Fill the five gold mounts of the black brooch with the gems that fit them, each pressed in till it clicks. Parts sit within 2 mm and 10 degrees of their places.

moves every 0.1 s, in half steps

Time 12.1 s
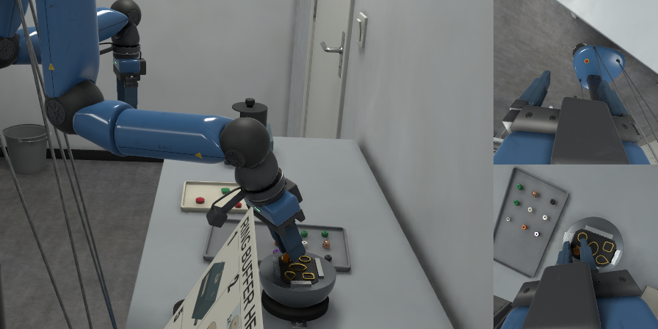C522 R528636496539589523552500414019e435585519 L434629653500600500534500406094e375580600

R496466531500490500500
R492464555500484500500
R490472580500478500500
R488484598500472500500
R488494605502468501500
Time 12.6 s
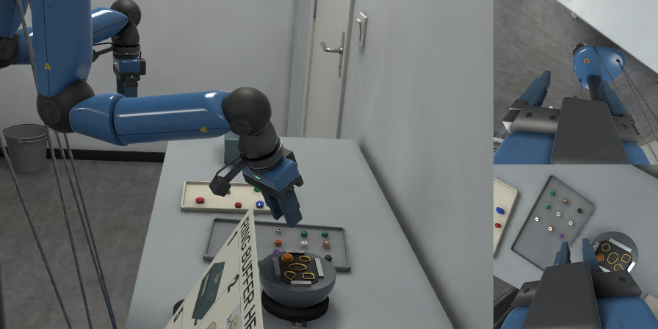C522 R526629513534589529566499425026e430585520 L434629653500600500534500406094e375580600

R488502605503468499500
R488508605503470499500
R488514605500470500500
R486518604500468500500
R486520604503468499500
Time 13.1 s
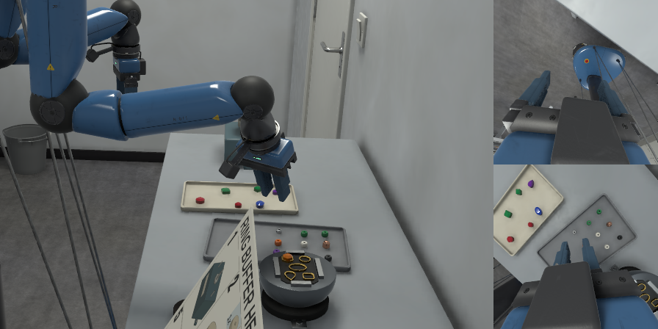C522 R523631542524590537585499447026e429585519 L434629653500600500534500406094e375580600

R486524604503470499500
R488528602502470501500
R489534600502470501500
R490538594503472499500
R490538577501478498500
